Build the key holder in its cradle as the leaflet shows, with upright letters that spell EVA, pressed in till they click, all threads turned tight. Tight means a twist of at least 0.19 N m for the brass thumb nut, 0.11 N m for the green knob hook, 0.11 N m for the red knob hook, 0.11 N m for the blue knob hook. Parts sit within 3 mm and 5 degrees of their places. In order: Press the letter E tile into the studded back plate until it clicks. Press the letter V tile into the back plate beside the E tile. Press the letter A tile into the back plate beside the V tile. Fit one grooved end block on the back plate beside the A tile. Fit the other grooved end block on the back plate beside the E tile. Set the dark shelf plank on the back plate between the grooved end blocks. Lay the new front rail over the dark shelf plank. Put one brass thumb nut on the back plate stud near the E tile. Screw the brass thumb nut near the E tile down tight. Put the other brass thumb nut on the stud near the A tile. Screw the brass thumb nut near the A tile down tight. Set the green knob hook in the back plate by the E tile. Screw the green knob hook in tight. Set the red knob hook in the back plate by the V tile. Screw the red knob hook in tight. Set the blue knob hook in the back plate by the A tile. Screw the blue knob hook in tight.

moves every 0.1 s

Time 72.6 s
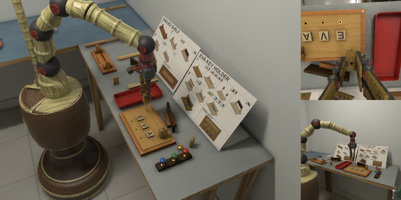C543 R494734514500600499460501592021e400634555

R499504500
R499503501
R499501501
hold
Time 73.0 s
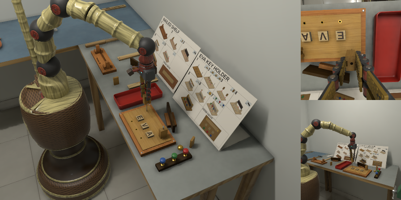C543 R494736514500600499460501592021e401634555

R499499501
R498499501
R498499500
hold
R500498500
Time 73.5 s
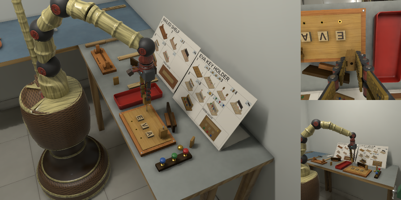C543 R494736514500600499460501592021e401634555

hold
R499499501
R499500501
hold
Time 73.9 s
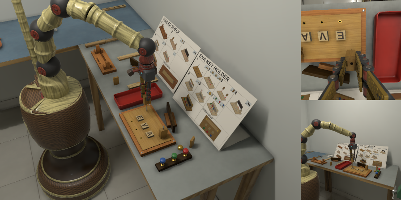C543 R494736514500600499460501592021e401635554

hold
hold
R499502501
R499506501
R499511500
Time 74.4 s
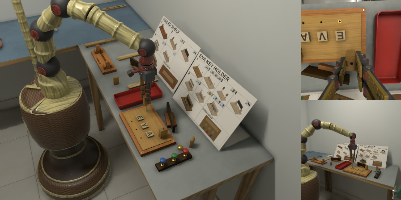C543 R494738515500600499460501592021e401635554

R499514500
R499518500
R499519500
R499519500
